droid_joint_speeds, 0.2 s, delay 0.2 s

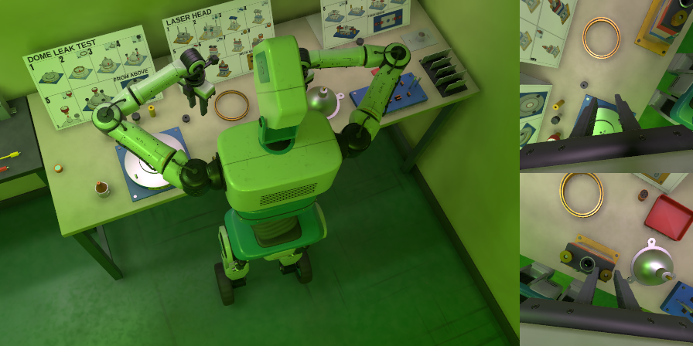R joints 103 47 -95 127 -81 88 -124, 346 -162 1006, 0 1 -100, 40 -92 0, 35. L joints 96 44 -81 116 -80 99 19, 391 167 1044, 0 0 -100, -80 -60 0, 40. Torso joints 398. Base. Camera -540 285 2506, 39 -16 -91, -28 -96 5

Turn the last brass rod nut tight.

[-0.08, 0.00, 0.10, -0.01, -0.02, 0.06, -1.20, 0.89, 0.00, 0.00, 0.00, 0.00, 0.00, 0.00, 0.00, 0.69, 0.000, 0.000, 0.000, 0.00]
